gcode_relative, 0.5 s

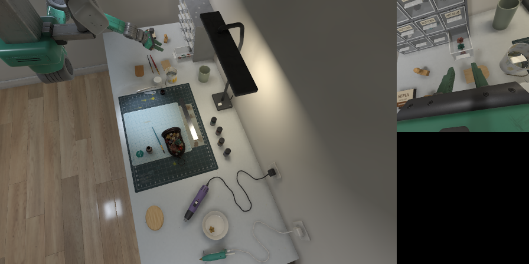R 472 377 144, 73 9 -68, 11 -99 -1, 40. Base. Camera 456 -711 1163, 14 39 -91, 98 -18 8

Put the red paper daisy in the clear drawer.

G91 G1 X-2.4 Y-0.5 Z0.6 A0.2 B-0.5 C0.3 S39.7
